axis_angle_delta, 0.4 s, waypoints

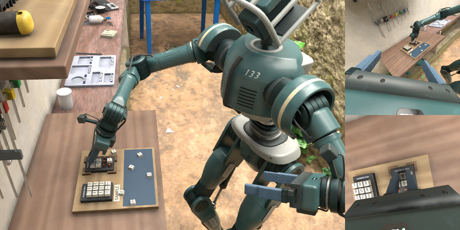R 584 -161 61, 41 -16 -90, -37 -93 0, 19. L 355 388 357, 52 -80 -30, -82 -37 -44, 110. Base. Camera 766 733 900, -39 -70 -60, -88 47 3

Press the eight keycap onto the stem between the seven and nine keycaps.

right position: 0.0 0.0 0.9
left position: 0.0 0.0 0.0
base: 0.0 0.0 0.0
